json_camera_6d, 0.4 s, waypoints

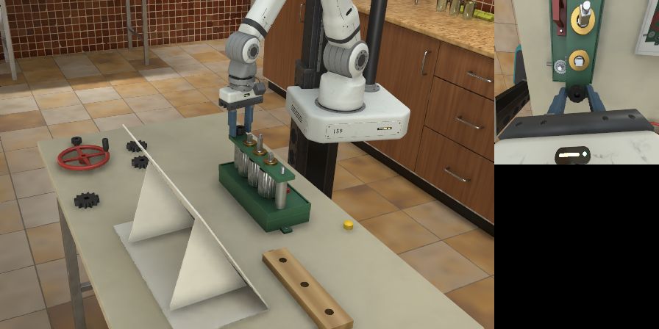R -19 -94 1497, -3 88 47, -81 25 -53, 39. Base. Camera 776, 4 -88 -47
{"arm": {"position": [-0.019, -0.094, 1.497], "rotation": [0.588, 0.396, -0.706, -0.808, 0.250, -0.533], "gripper": 0.039}, "base": [0.000, 0.000, 0.000]}

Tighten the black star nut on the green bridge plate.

{"arm": {"position": [-0.019, -0.095, 1.496], "rotation": [0.998, 0.060, -0.033, -0.057, 0.465, -0.883], "gripper": 0.039}, "base": [0.000, 0.000, 0.000]}
